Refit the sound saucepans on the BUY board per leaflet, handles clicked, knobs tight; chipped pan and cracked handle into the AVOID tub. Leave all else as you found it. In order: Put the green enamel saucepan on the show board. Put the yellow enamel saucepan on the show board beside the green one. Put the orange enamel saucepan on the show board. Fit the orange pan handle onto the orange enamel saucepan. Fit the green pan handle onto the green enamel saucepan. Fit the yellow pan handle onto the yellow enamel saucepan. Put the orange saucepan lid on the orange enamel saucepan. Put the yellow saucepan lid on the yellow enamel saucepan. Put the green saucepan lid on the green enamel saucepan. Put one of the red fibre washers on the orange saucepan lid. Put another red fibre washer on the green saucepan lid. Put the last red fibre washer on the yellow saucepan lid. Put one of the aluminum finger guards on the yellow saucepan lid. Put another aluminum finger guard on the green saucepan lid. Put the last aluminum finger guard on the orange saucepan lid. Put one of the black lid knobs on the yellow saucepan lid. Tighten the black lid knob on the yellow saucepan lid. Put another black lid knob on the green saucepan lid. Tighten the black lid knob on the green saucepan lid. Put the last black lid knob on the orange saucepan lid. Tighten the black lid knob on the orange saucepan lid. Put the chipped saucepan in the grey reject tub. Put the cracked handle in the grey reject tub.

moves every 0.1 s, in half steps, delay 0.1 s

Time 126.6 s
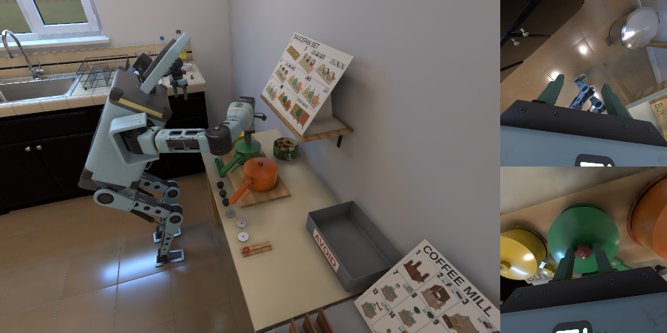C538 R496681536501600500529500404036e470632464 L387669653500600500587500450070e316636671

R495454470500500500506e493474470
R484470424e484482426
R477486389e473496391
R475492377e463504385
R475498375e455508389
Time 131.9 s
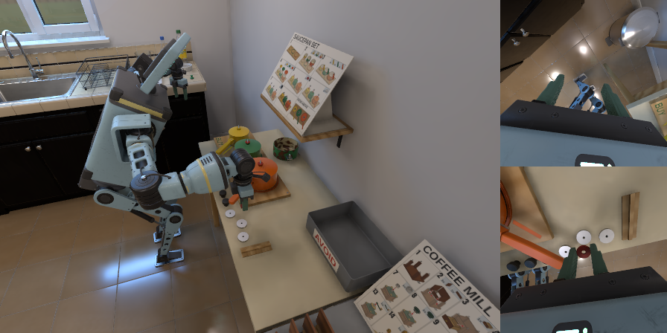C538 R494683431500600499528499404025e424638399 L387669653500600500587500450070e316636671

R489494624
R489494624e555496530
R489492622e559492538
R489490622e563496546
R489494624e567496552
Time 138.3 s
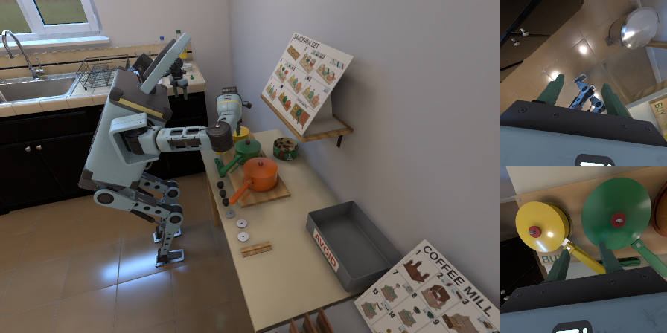C538 R481673543510599511540506409054e469633457 L387669653500600500587500450070e315636671

R493500378506490492500
R491500376506488492500e442504364
R491500376508488490500
R493500378508488490500
R493500378506488490500
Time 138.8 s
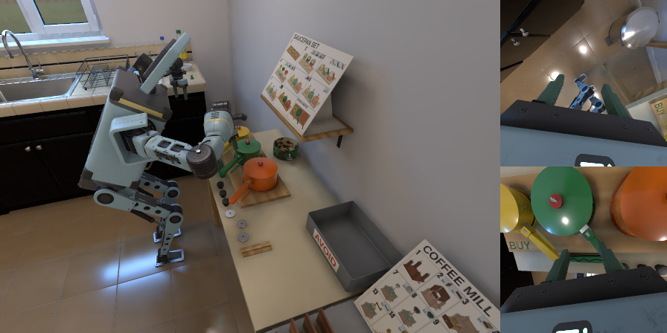C538 R479673509518596520550508414054e451636421 L387669653500600500587500450070e315636671

R493500378506490490500
R491500378506490490500
R491498378506488488500
R491498378506488488500
R493498378506490488500e363496452
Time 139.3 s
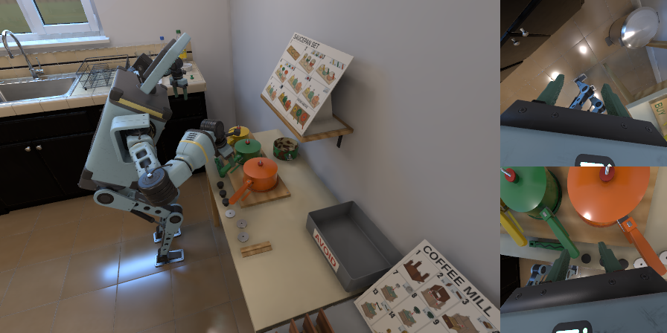C538 R477673475526592529560508421054e415636396 L387669653500600500587500450070e315636671

R493502378504490488500e373504468
R493506378506490488500
R493518384506490488500
R493544398506488486500
R496572416504488484500e432514502
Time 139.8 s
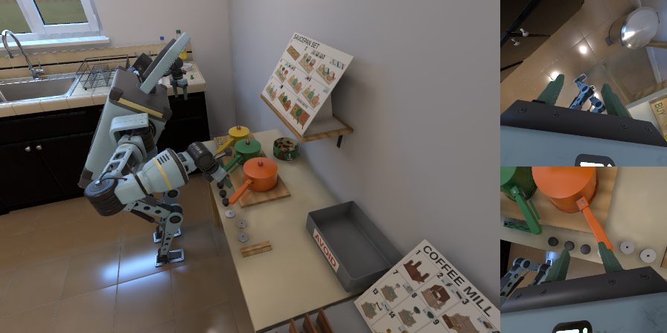C538 R475675443533587537568505427054e384637391 L387669653500600500587500450070e315636671

R498596444504488486500e460518503
R499602472504490488500e478516501
R504580492502494490500e496510500
R508550502e506508498
R504524504 Le502502500
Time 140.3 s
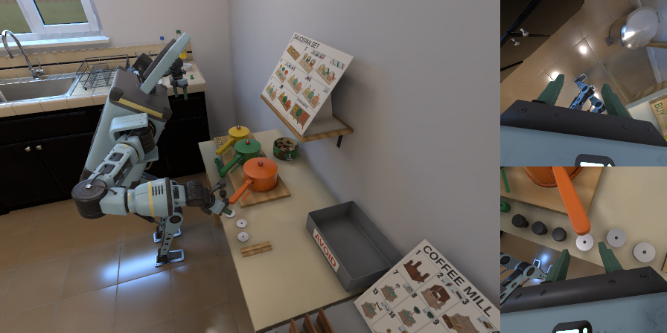C538 R475698433539581544575500434054e379641392 L387669653500600500587500450070e315635671

R502508502500500500500e504502500
Re504496500
R500498500
hold
hold
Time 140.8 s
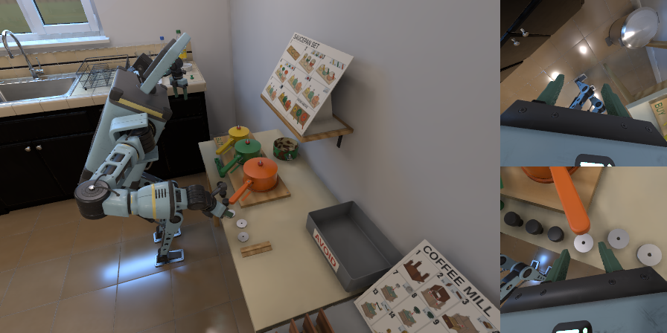C538 R475700433539581544575500434054e380641392 L387669653500600500587500450070e315636671

R510516510
R517532520
R517536522
R515530518
R508518510
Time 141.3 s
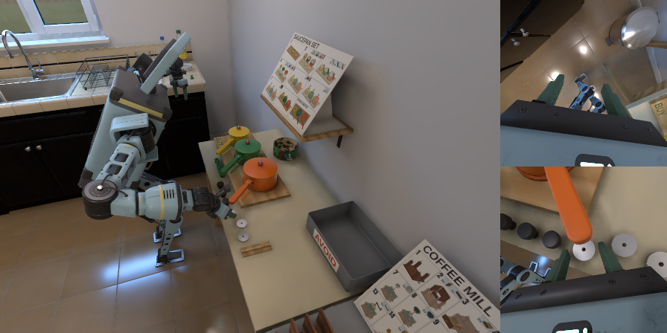C538 R479707437539581544575500434054e387641391 L387669653500600500587500450070e315636671

hold
R500500500
R500500500500500500460
R500500500500500500460
R500500500500500500460
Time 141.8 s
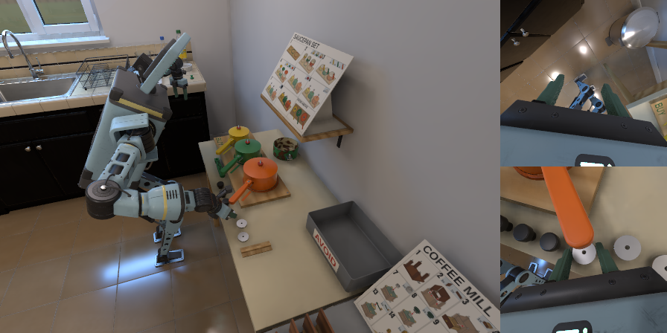C538 R479708438539581544575500433040e387641391 L387669653500600500587500450070e315636671

R500500500500500500490
R500500500500500500490
R500500500500500500490
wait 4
R490480490
R479458479
R459434473496500506500e444496502
R443416474494500512500e442494506 Le502506502
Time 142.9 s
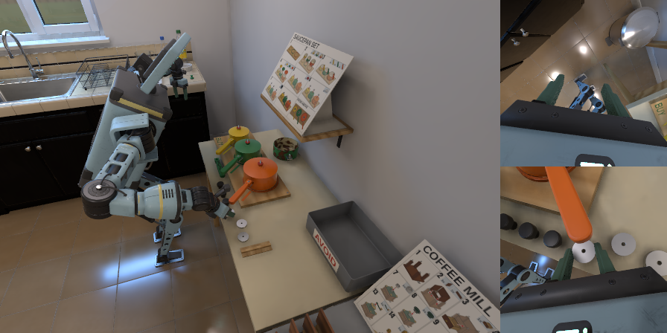C538 R476702435539581544575500433040e380640392 L387669653500600500587500450070e315635671

R424414490489498522500e452482507
R412420512485496534500e470474503
R423422538485496534500e502474500
R446428563487496530500
R490444588496498512500
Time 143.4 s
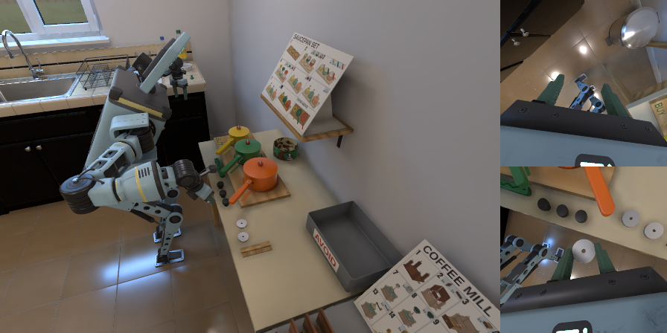C538 R456679438518592534575510434040e375634392 L387669653500600500587500450070e316636671

R529460603502500494500
R549472609506502488500
R557476612508502486500e612512505
R557478612506502486500
R557478612506502486500
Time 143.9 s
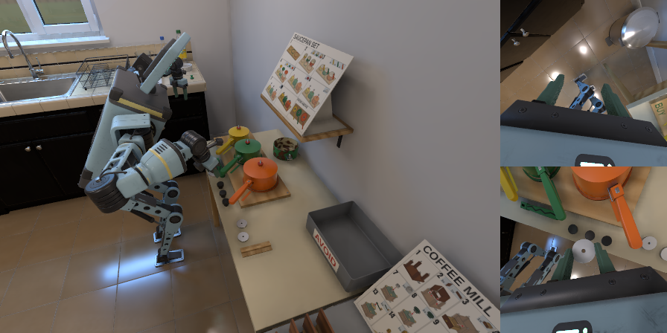C538 R467669469524590536575506434040e403635393 L387669653500600500587500450070e316636671

R551484613506502486500
R543488615506502486500
R531494619504500486500
R523500621500500488500e620512573
R515506620500500488500e612506585
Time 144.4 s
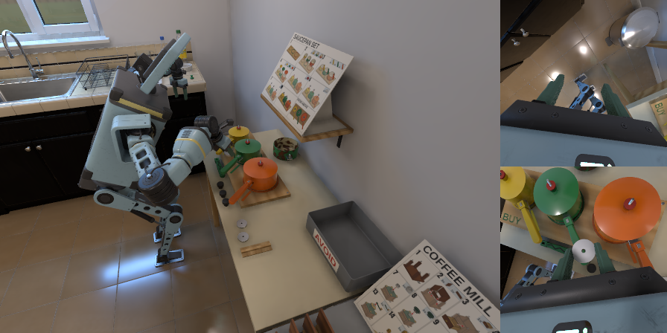C538 R477666498534586539574501433040e438638408 L387669653500600500587500450070e316636671

R507510620500500490500
R505510620498500490500
R505510620498500490500
R505512620500500490500e569504620
R503510620500498488500e557504622
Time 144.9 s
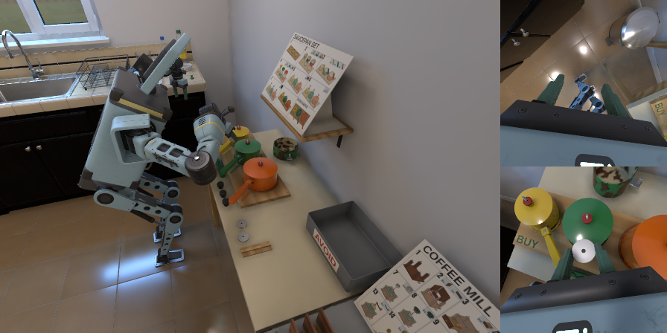C538 R479669531542583538574493433040e463640439 L387669653500600500587500450070e316636671

R503510620498498490500e544502629
R503510620500500492500e533502625
R499504618506500500500e519502615
R493506610510498510500e509510596
R492510580512498512500e504514558
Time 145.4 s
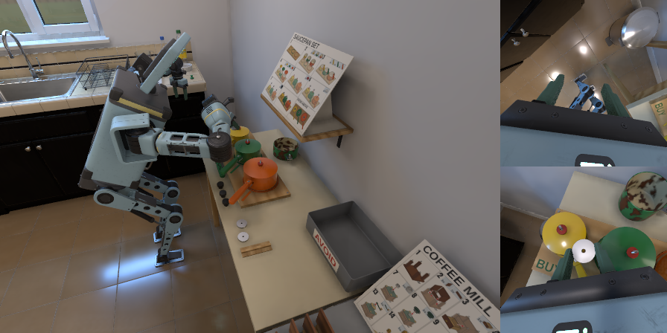C538 R479671564545580539574491433040e471641471 L387669653500600500587500450070e316636671

R495518546510500510500
R497514518504500506500
R500506504
hold
R500502498
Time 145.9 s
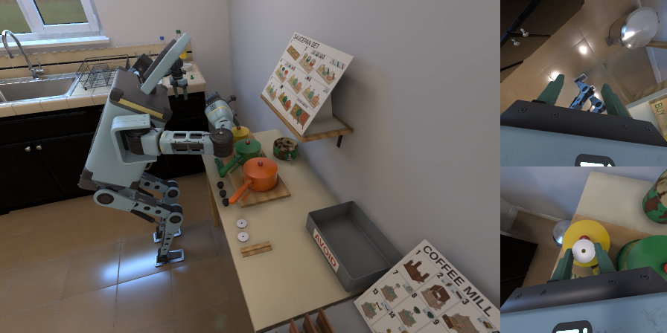C538 R478674574540581543574499433040e471644475 L387669653500600500587500450070e316637671

R500502498
hold
hold
hold
R504500504
R508502506
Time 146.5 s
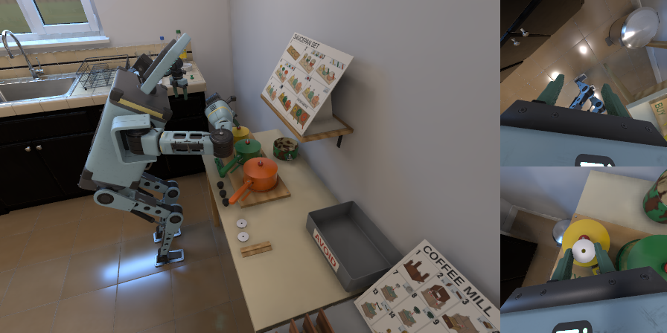C538 R479674574539581543575499433040e471644475 L387669653500600500587500450070e316637671

R508502508502500500500
R508502508
R510502506
R510502506
R508502508
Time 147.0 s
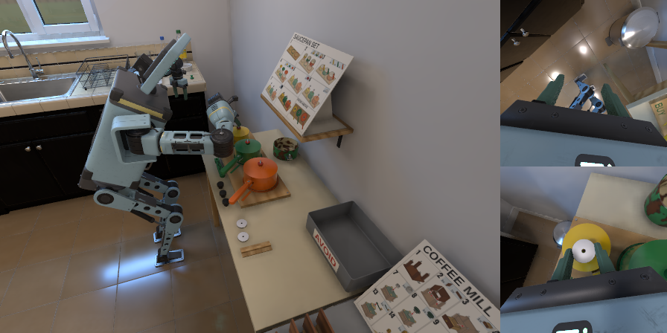C538 R481675576539581544574500433040e471644476 L387669653500600500587500450070e316637671

R508502508
R508502508
R508502506
R508502506
R504504504
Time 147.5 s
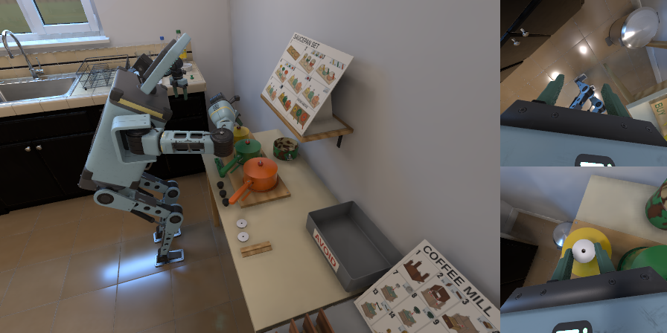C538 R483676578539581544574500433040e471645478 L387669653500600500587500450070e316637671

R500506502
R500506500
R500506500
R500508500
R500510500
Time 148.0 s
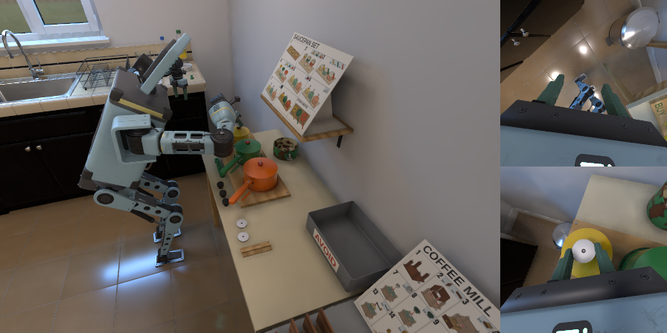C538 R483677578539581544574500433040e471646478 L387669653500600500587500450070e316637671

R500512500
R500512500
R500510500
R500508500
hold
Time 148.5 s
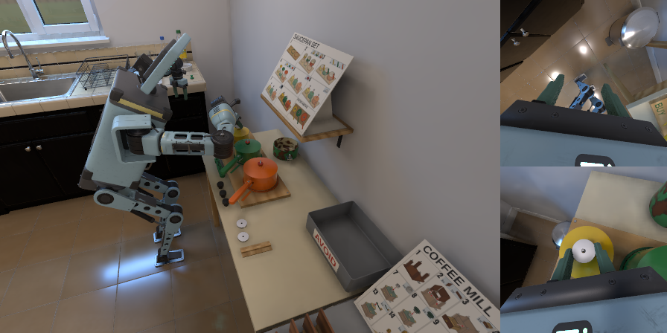C538 R483681578539581544574500433040e471648478 L387669653500600500587500450070e316637671

hold
hold
R500500500500500502514
hold
hold
hold
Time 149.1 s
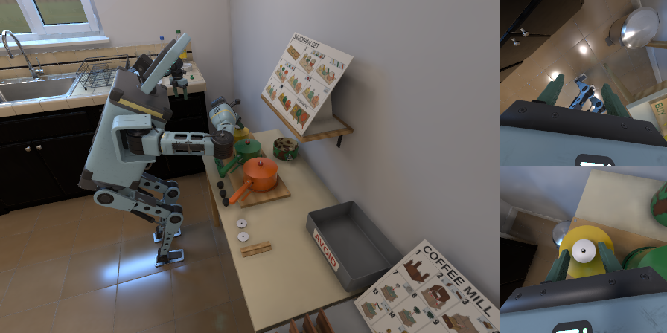C538 R483681578539581544574501433054e471648478 L387669653500600500587500450070e316637671

R500490500
R500468498
R503456478498498500506
R504468432492494502500
R507484394488492504500e497480406
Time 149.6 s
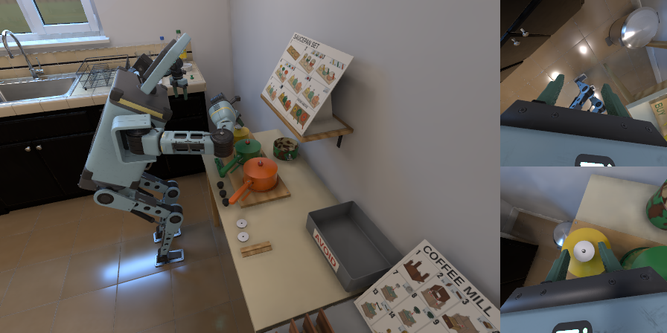C538 R484674574538582543575500434060e471644472 L387669653500600500587500450070e316637671

R507494376488492504500
R508500372486492506500
R507504374486490506500
R508502374486490506500
R508502372486490506500
